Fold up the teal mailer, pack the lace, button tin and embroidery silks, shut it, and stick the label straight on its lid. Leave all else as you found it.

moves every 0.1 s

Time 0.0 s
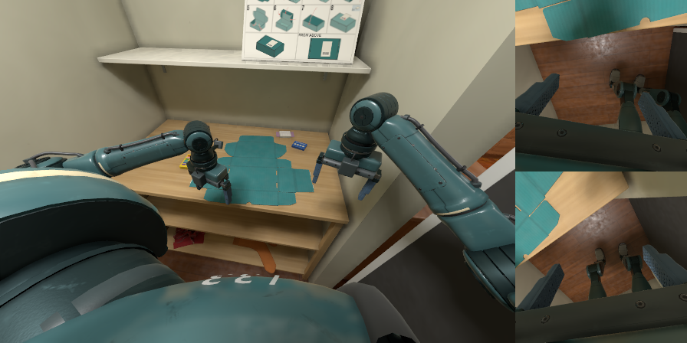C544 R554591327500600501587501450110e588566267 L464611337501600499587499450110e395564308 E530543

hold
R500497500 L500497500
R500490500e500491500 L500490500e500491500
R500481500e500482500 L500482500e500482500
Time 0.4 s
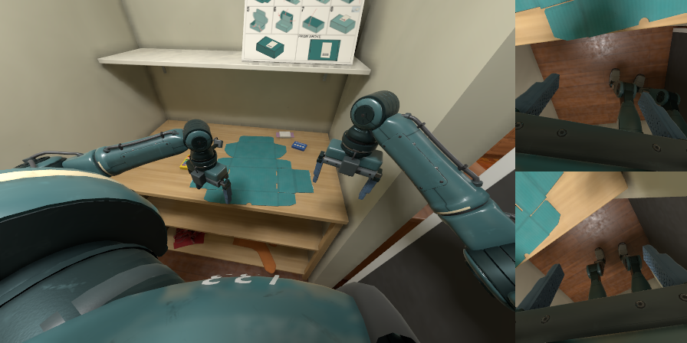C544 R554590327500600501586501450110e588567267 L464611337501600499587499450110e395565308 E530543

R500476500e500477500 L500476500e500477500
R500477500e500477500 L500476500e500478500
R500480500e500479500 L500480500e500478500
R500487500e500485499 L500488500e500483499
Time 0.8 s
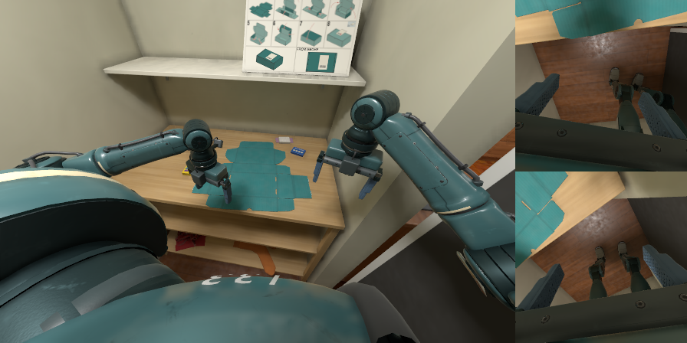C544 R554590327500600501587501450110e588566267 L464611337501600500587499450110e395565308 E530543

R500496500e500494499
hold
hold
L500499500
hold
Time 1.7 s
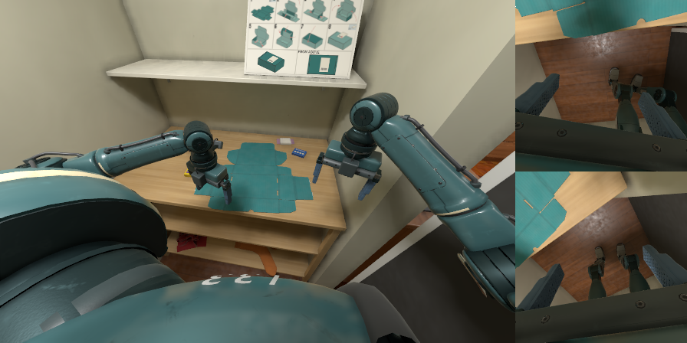C544 R554591327499600501587501450110e588566267 L464611337501600500587499450110e394564308 E530543

B490527500
B491524500
B493518500
B497509500
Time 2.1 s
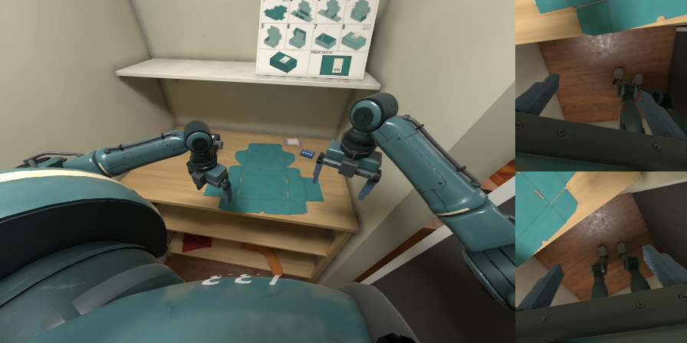C544 R554591327500600501587501450110e589566266 L464612337501600499587499450110e395564308 E530543

B501502503
B504499510
B506499519
B509500528
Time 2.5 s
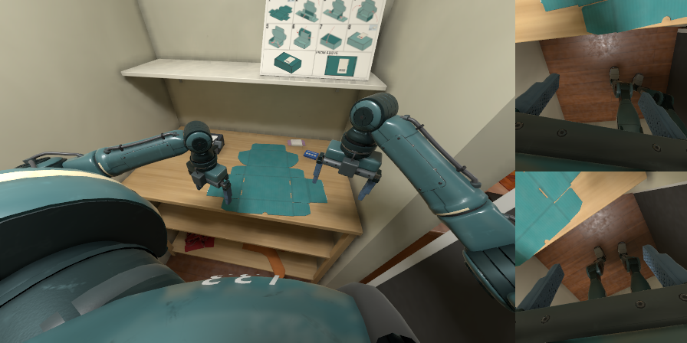C544 R554591327500600501586501450110e588566267 L464611337501600500587499450110e394564308 E530543

B512501536
B515502544
B518502551
B520503557
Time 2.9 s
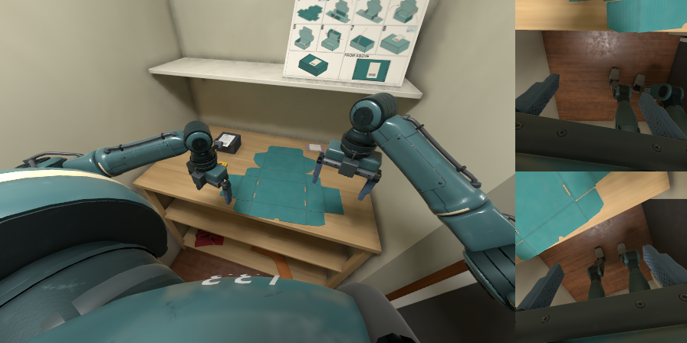C544 R554591327500600501587501450110e588566270 L464611337501600500587499450110e393564307 E530543

B521503563
B523503569
B525503575
B526503578
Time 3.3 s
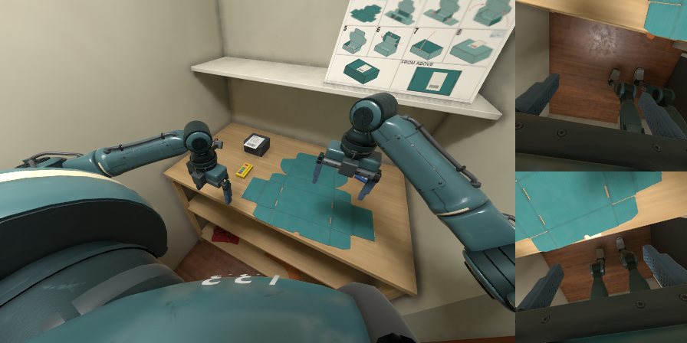C544 R554591327500600501587501450110e588566267 L464611337501600500587499450110e395564308 E530543

B527504581
B528504582
B528504584
B528504584
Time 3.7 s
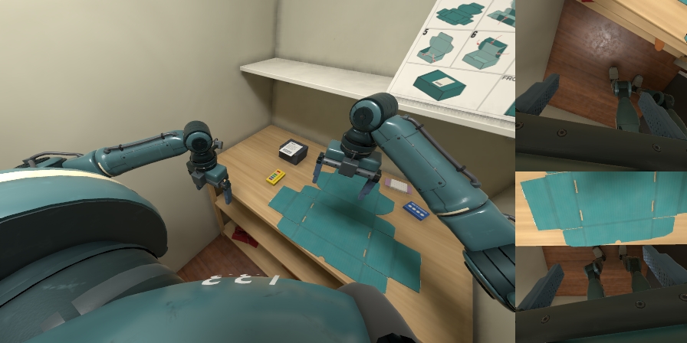C544 R554591327500600501587501450110e588566267 L464611337501600499587499450110e395564307 E530543

B528504584
B528503582
B527503580
B526503577
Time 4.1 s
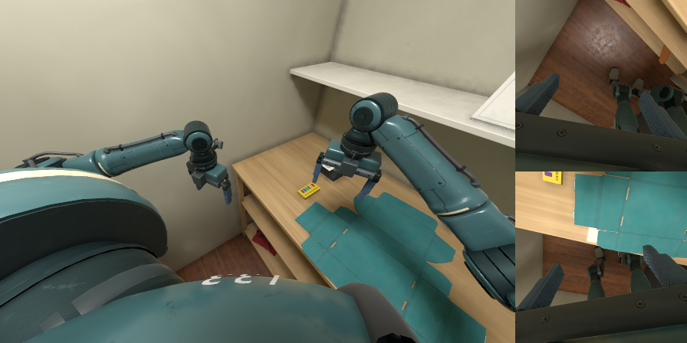C544 R554591327500600501587501450110e588566267 L464611337501600499587499450110e395564307 E530543

B524504573
B523503567
B521502561
B519502555
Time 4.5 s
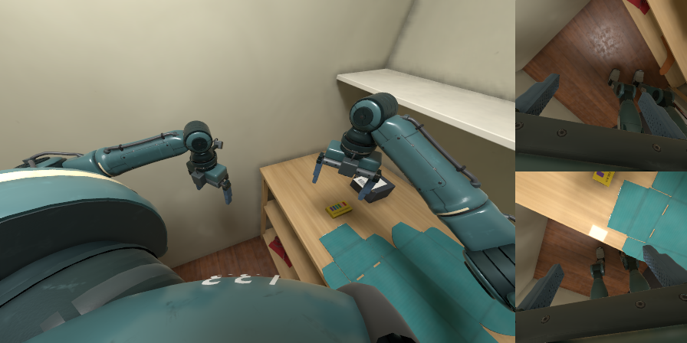C544 R554591327500600501587500450110e588566269 L464611337501600499587499450110e394564306 E530543

B516502549
B513502541
B511501533
B508500525
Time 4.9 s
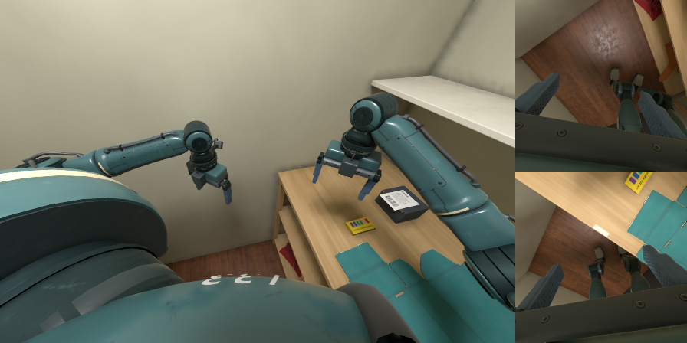C544 R554591327500600501587501450110e588566267 L464611337501600499587499450110e395564308 E530543

B505500516
B503500507
hold
hold
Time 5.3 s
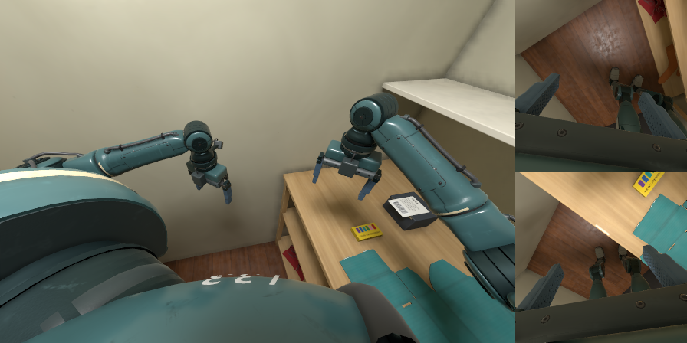C544 R554591327500600501587501450110e588566267 L464611337501600499587499450110e395564308 E530543

hold
hold
hold
hold
R500501500 L500501500
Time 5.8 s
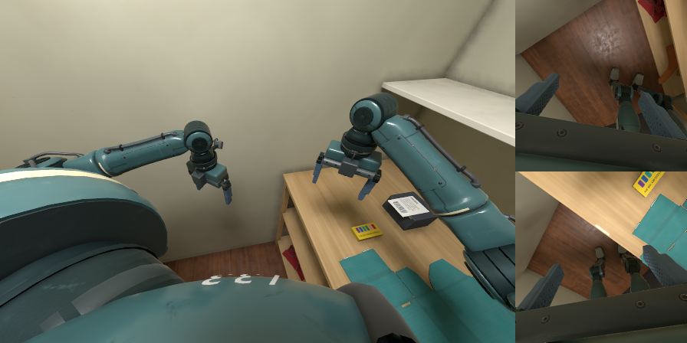C544 R554591327500600501587501450110e588566267 L464611337501600499587499450110e395564308 E530543

R500506500e500506500 L500506500e500506500
R500513500e500513500 L500513500e500514500
R500520500e500520500 L500520500e500520500
R500525500e500524499 L500526500e500522499
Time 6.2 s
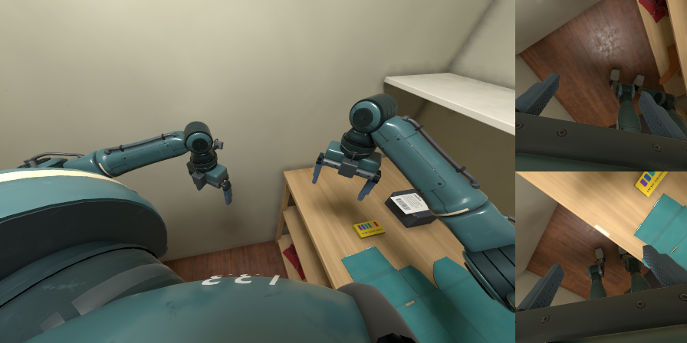C544 R554592327500600501586501450110e588565267 L464612337501600499587499450110e395563308 E530543

R500526500e500523499 L500526500e500522499
R500522500e500521499 L500522500e500520500
R500520500e500520500 L500519500e500519500
R500519500e500520500 L500519500e500519500
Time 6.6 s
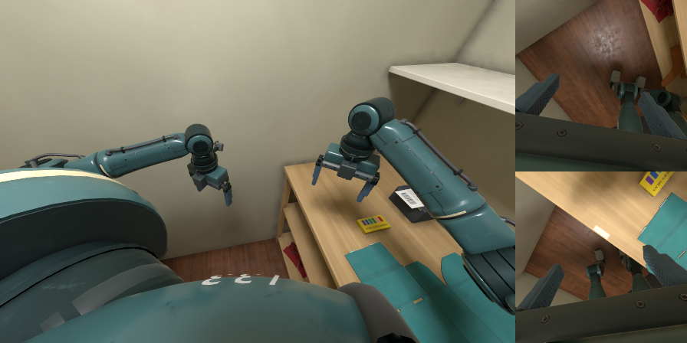C544 R554593327500600501586501450110e588566266 L464613337501600499587499450110e395564307 E530543

R500519500e500519500 L500519500e500520500
R500519500e500519500 L500519500e500520500
R500518500e500519500 L500518500e500519500
R500518500e500519500 L500518500e500519500
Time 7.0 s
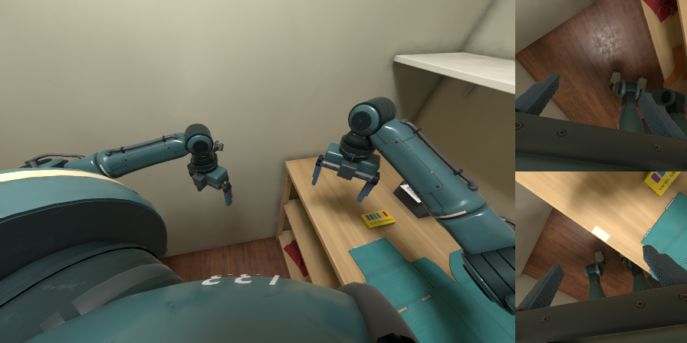C544 R554593327500600501586501450110e588566266 L464613337501600499587499450110e395564307 E530543

R500516500e500517501 L500516500e500518501
R500511500e500514502 L500511500e500516501
hold
hold
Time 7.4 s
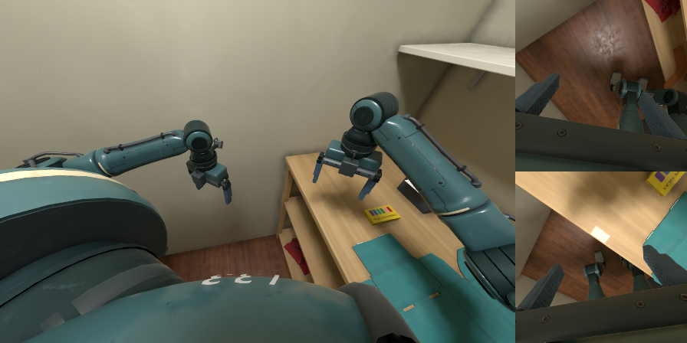C544 R554591327500600501587501450110e588566267 L464611337501600499587499450110e395564308 E530543

L500500500
hold
hold
E495500
E475500
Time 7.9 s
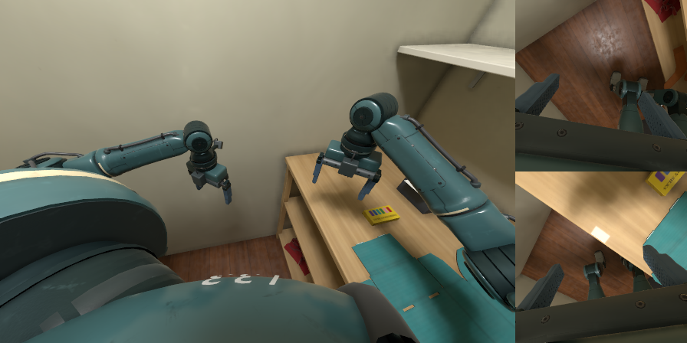C544 R554591327500600501587501450110e588566267 L463611337501600499587499450110e394564307 E530543

E443500
E409499
E385499
E377499
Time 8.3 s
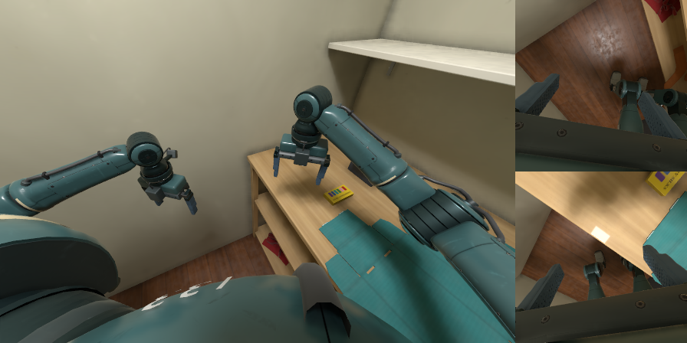C544 R521591339499600501598501479110e572566292 L432611321501600500598499479110e375564271 E512543

E386500
E412500
hold
hold
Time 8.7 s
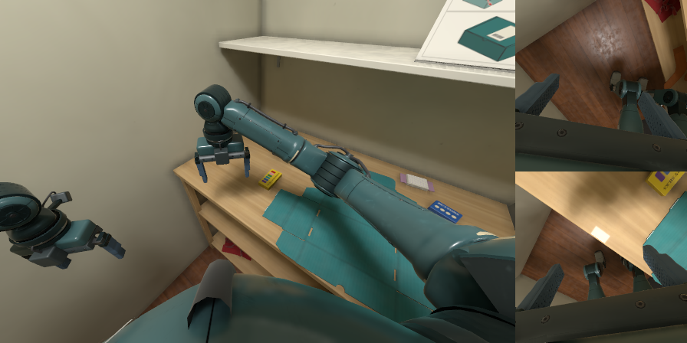C544 R474591338499600500598501520110e539566316 L399611286501600500598499521110e368564218 E488543

hold
hold
hold
hold
hold
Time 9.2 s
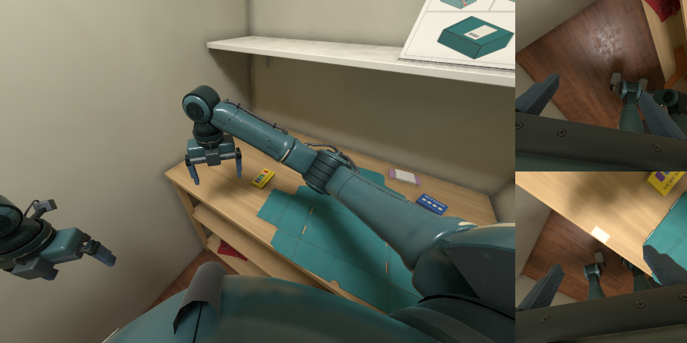C544 R471591338499600500597501523110e537566317 L398611283501600500597499523110e368564214 E486543

R524503505503506498500e525496506
R549506509506513496500e551489511
R565507512508517495500e566482510
R567507511508517494500e566475505
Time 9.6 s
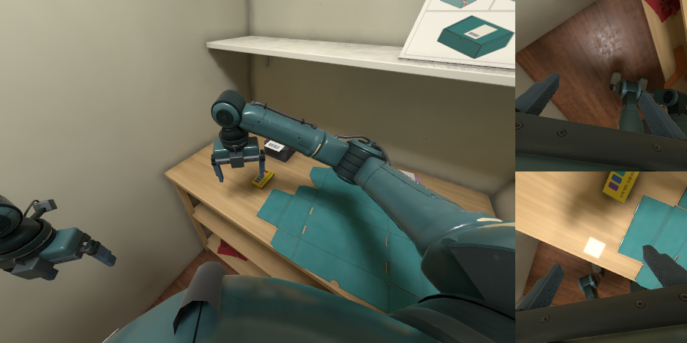C544 R491593341506599509600494504110e554562320 L398611283501600500597499523110e368564214 E486543

R568507511508518494500e565467500
R569507511508518494500e561466494
R569506511508518494500e554478488
R568506510507518494500e549490483
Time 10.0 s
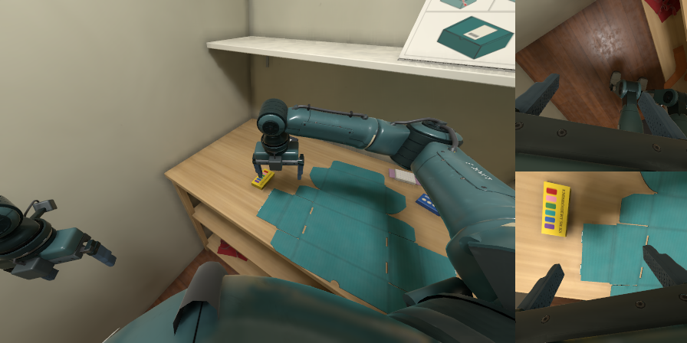C544 R520596345517597518596487477110e580550318 L398611283501600500597499523110e368564214 E486543

R568507510507518494500
R568507511508517494500
R568507510508517494500
R568506510508518494500
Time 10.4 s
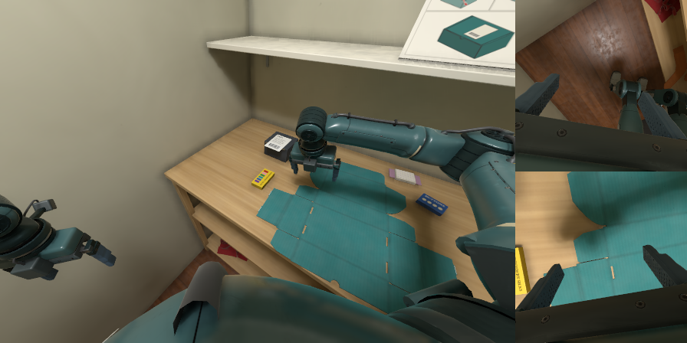C544 R550599349530593522586483451110e599549308 L398611283501600500597499523110e368564214 E486543

R568506510508518494500
R568506510509518494500e529495473
R568506509509518494500
R568506509508517494500
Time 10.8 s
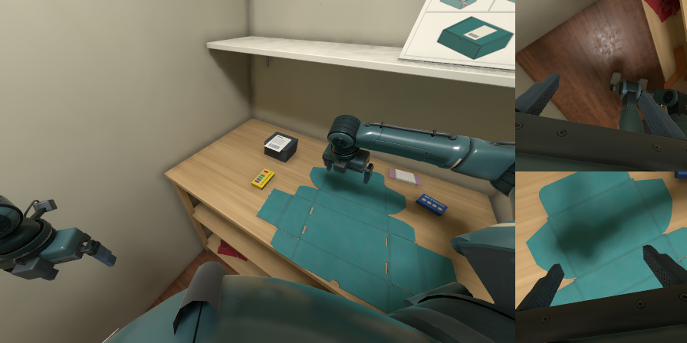C544 R579602353544587523568484428110e612548296 L398612283501600500597499523110e368564214 E486543

R568507509508517494500
R568506509508518494500
R567506508508518494500
R567506508508517494500
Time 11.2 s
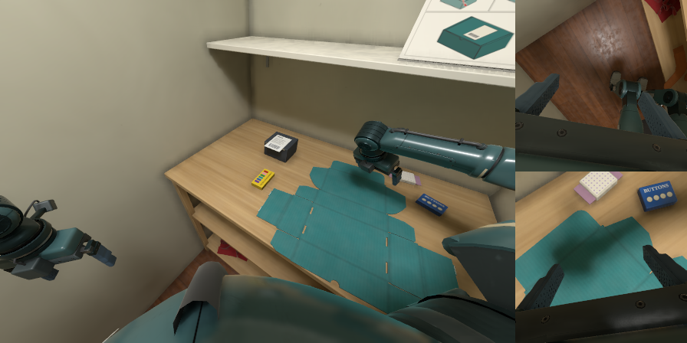C544 R608605357557580519546489412110e619548287 L398612283501600500597499523110e368564214 E486543

R567506509508517494500
R567506509509518494500
R566507509509518494500
R563507512508516495500
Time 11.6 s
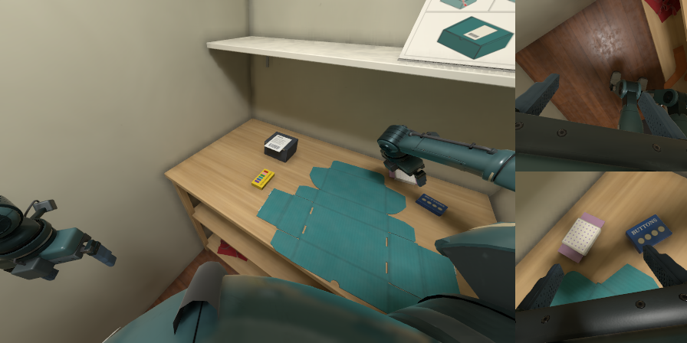C544 R637607360568573512520497402110e620549284 L398612283501600500597499523110e368564214 E486543

R549508519505510497500
R532507525e487506519
R515505519e489503517
hold
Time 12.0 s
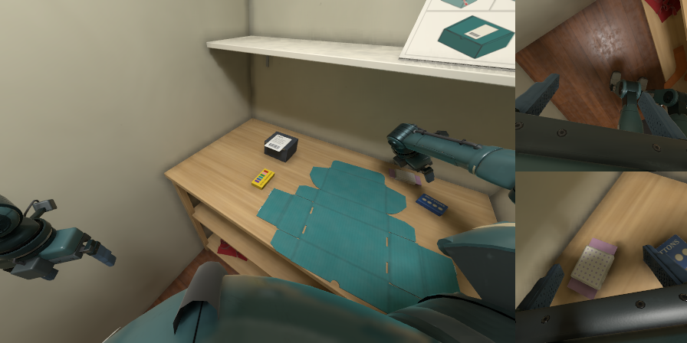C544 R650609367570571510514500401110e616551290 L398611283501600500597499523110e368564214 E486543

hold
hold
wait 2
R499500501
hold
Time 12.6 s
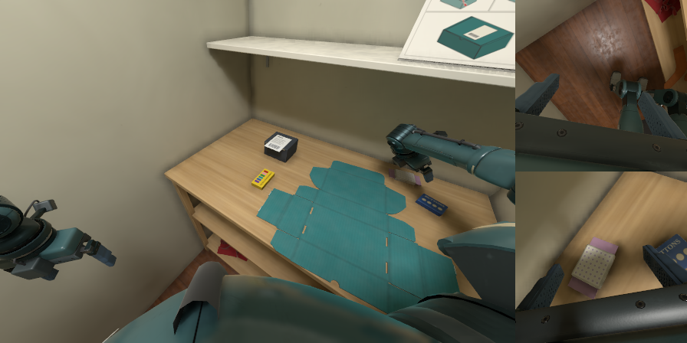C544 R649610368570571510515500401110e616551291 L398612283501600500597499523110e368564214 E486543

hold
hold
R507511508500506500500
R514522514500511499500
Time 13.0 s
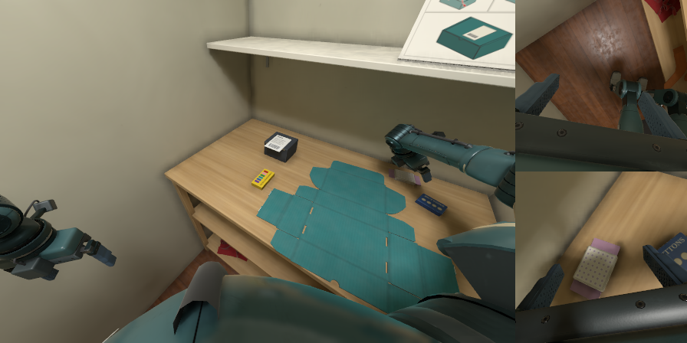C544 R651613370570571506509500400110e614552293 L398612283501600500597499523110e368564214 E486543

R513527515500511499500
R511525511500509500500
R507523507500506500500
R503522503
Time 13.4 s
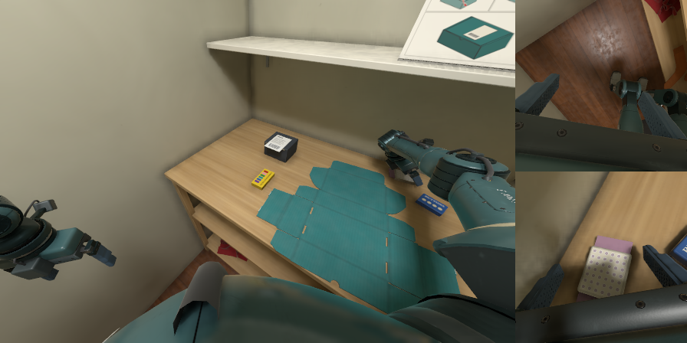C544 R655623374571571498498500400110e598560306 L398612283501600500597499523110e368564214 E486543

R501519501
R500514500
R500511500500500500500
hold
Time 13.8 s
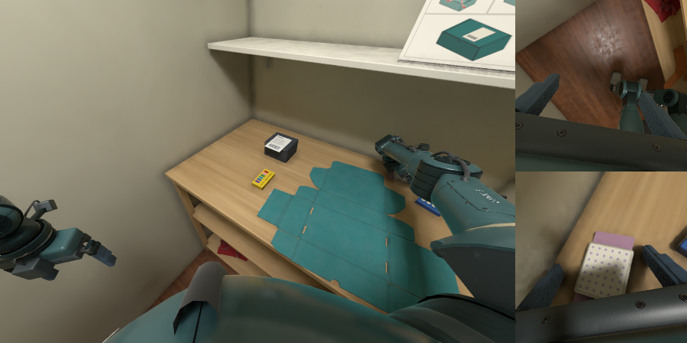C544 R656626375572570499497501400109e593564309 L398612283501600501597499523110e369564215 E486543

hold
hold
R497504499
R495499499499500502497
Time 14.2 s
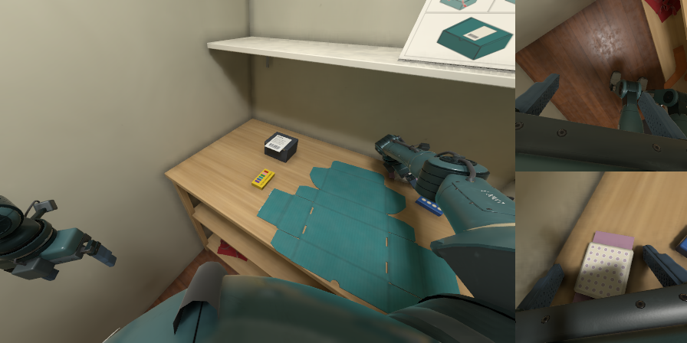C544 R655625374572570499497501400110e594563308 L398612283501600500597499523110e368564214 E486543

R495498499
R496498499499500501497
R499498499
R500500499500500500497
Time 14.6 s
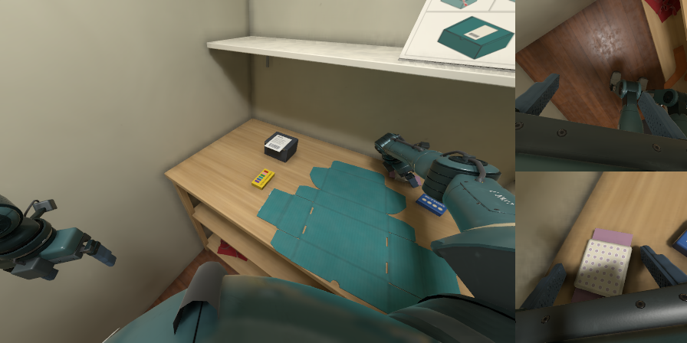C544 R654625374571571498497500400101e597562306 L398611283501600500597499523110e368564214 E486543

hold
R500500500500500500497
hold
R500500500500500500497
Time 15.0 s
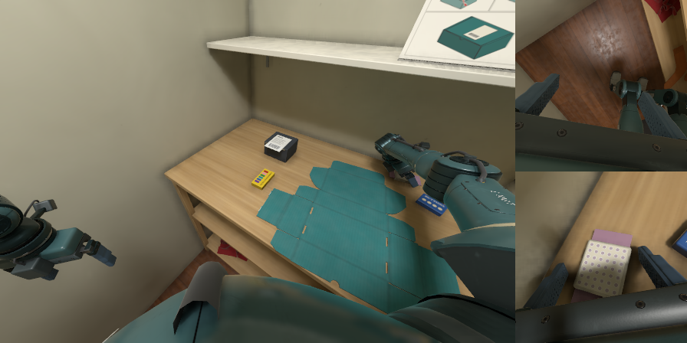C544 R654625374571571498497500400095e597562306 L398612283501600500597499523110e368564214 E486543

hold
R500500500500500500497
hold
R500500500500500500497
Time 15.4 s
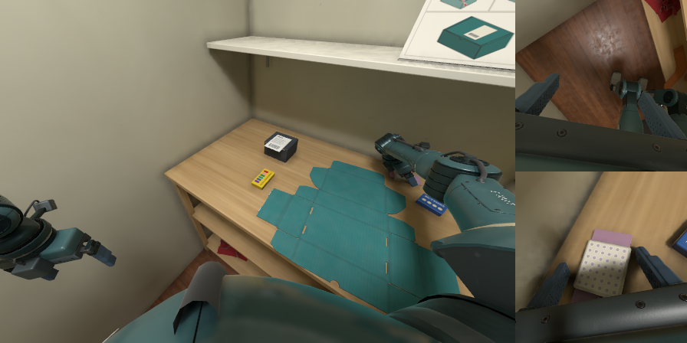C544 R654625374571571498497500400089e597562306 L398612283501600500597499523110e368564214 E486543

hold
R500500500500500500497
hold
R500500500500500500497
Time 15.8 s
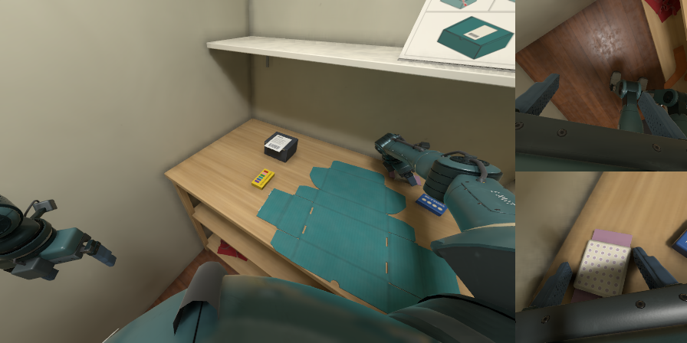C544 R654625374571571498497500400086e597562306 L398612283501600500597499523110e368564214 E486543

hold
R500500500500500500497
hold
R500500500500500500497
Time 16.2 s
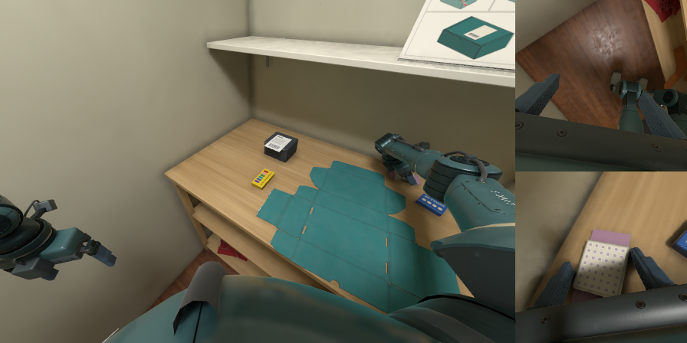C544 R654625374571571498497500400077e597562306 L398612283501600500597499523110e368564214 E486543

hold
R500500500500500500497
hold
R500500500500500500497
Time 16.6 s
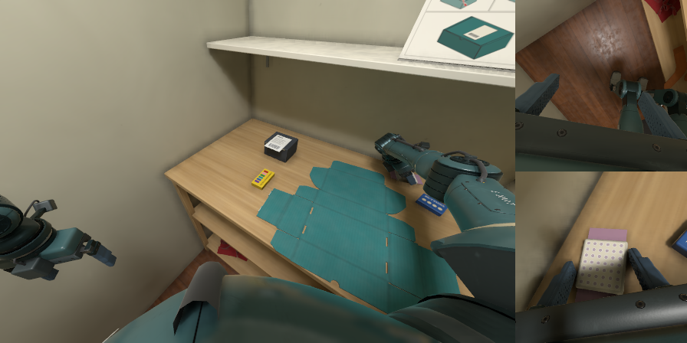C544 R654625374571571498497500400074e597562306 L398612283501600500597499523110e368564214 E486543

hold
R500500500500500500497
hold
R500501500500500500497
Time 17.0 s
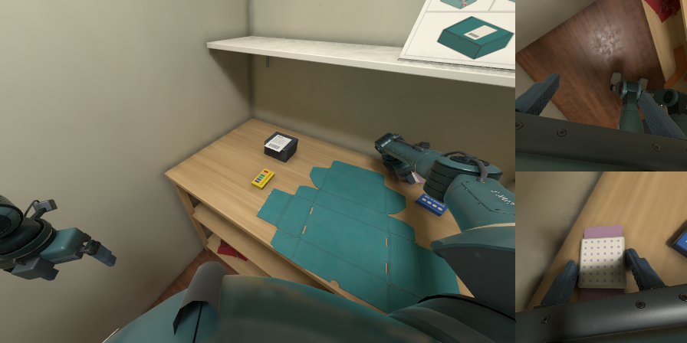C544 R654625374571571498497500400065e597562306 L398612283501600500597499523110e368564214 E486543

hold
R500500500500500500497
hold
R500500500500500500497
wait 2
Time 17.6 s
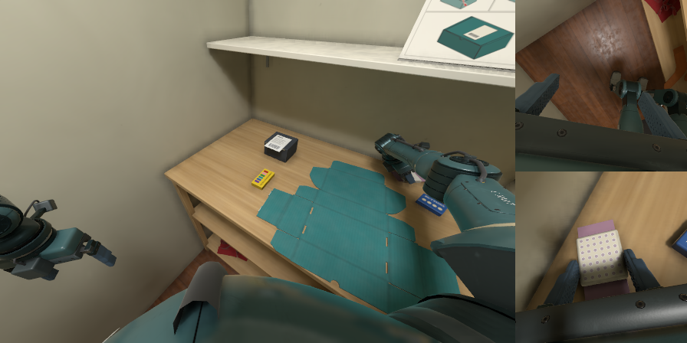C544 R654625374571570498497500400061e597562306 L398612283501600500597499523110e368564214 E486543

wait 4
R500500499
hold
hold
R501500500
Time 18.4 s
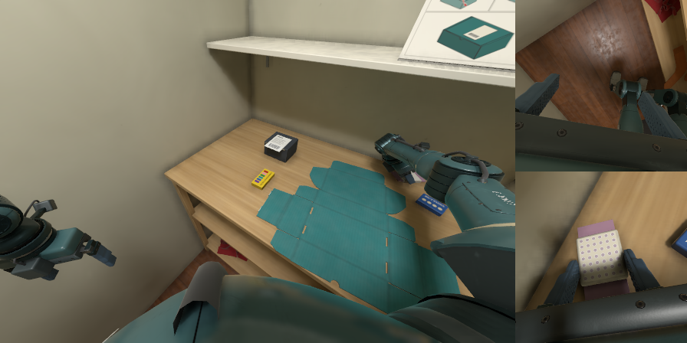C544 R654625374571571498497500400061e598562306 L398612283501600500597499523110e368564214 E486543

R501498500 L502500502501500500500
R500488500 L514496514508500502500
R499476498499500500500 L527493526515500504500
R494472490 L534491532518500505500
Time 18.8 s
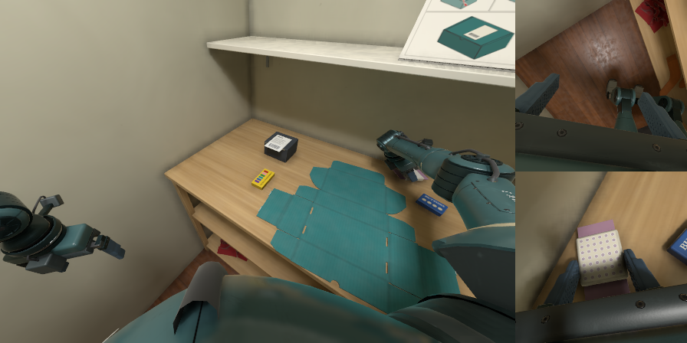C544 R654620373571571498497500400061e601559304 L404610289498599511597499523110e369569217 E486543

R487474481 L533490532519500505500
R482475473e534479470 L534489533520500505500
R476475466 L538489536522500505500
R468480464500497500500 L539488537522500505500
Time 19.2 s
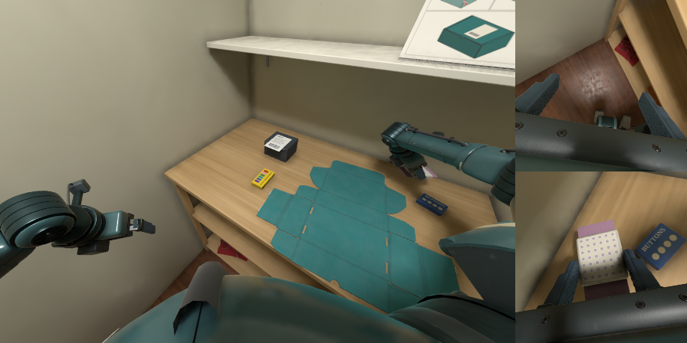C544 R646609363571571498498500400061e615551292 L419605303491592539597500523110e376581229 E486543

R458490474499489501500 L534488532519500505500
R449498484498481501500 L524491523514500503500
R441501488498477501500 L512495512507500501500
R436501487498475502500
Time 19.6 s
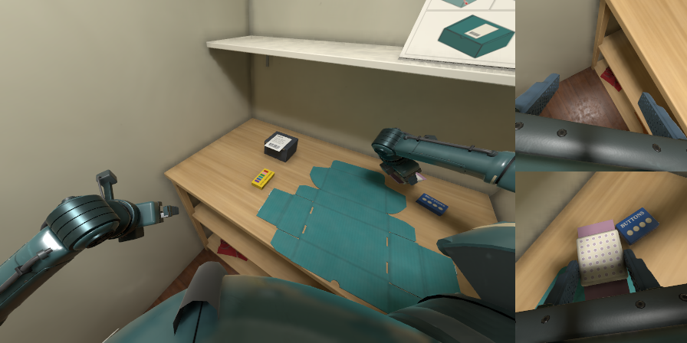C544 R625606354569571514522498402061e621548283 L429602313486581557597500524110e383588238 E486543

R434501486498474502500 L500500500
R434501486498474502500
R433501486498474502500e497501505
R432502486498473502500e494501510
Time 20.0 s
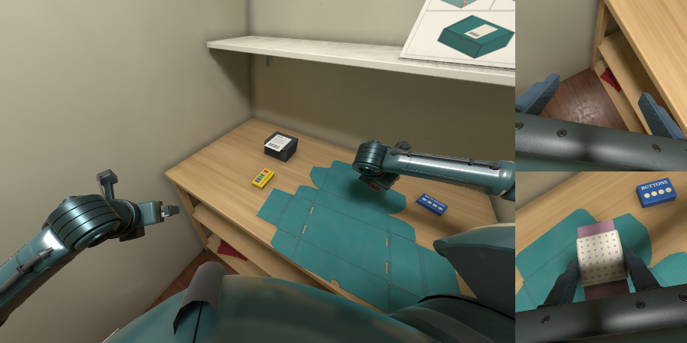C544 R601606349559573534552497415061e621548282 L429602313486581557597500524110e383588238 E486543

R433501486498473502500
R433501486498474502500
R433501485498475502500
R433501485498474501500
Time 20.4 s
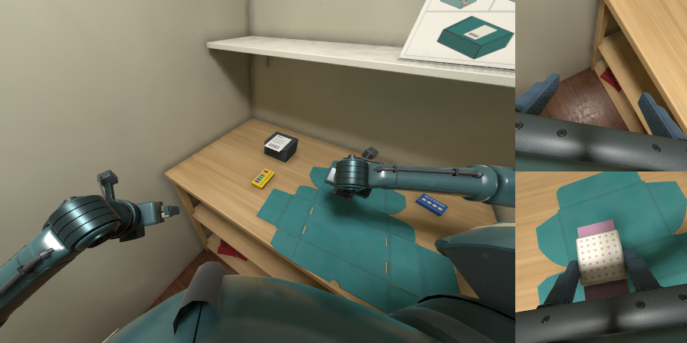C544 R569607343538575553584497445061e617551289 L429602313486581557597500524110e383588238 E486543

R433501484498474502500e479510525
R432501484498474502500e475509528
R432500484499474502500e471511528
R432500483498474502500e468513527
